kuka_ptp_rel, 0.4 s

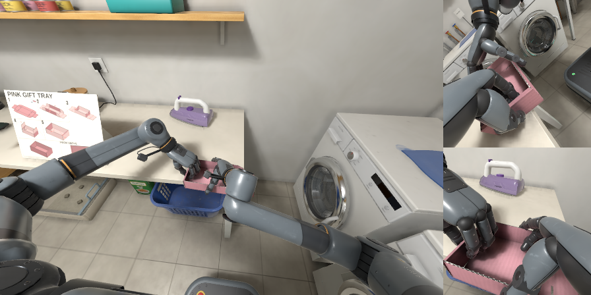R joints 30 31 -63 120 3 -69 98, 481 90 31, 7 53 -85, 100 -7 3, 96, tips 17 -20 119, 31 121 116, 6 82 124, -16 84 121. L joints 36 67 -45 92 -70 71 101, 482 187 26, 0 0 -100, 13 99 0, 2, tips 18 -40 122, 25 -58 124, 6 -59 123, -14 -58 120. Torso joints 578. Base. Camera 131 10 537, 71 8 -70, 11 -99 0

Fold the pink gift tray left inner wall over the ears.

L: GRIP(0.0)
L: SET_thumb({thumb_x 0.7, thumb_y -4.8, thumb_z -2.9})
L: SET_index({index_x 0.0, index_y 4.0, index_z -1.6})
L: SET_middle({middle_x 0.0, middle_y 2.3, middle_z -0.9})
L: SET_ring({ring_x 0.1, ring_y 1.5, ring_z -1.0})
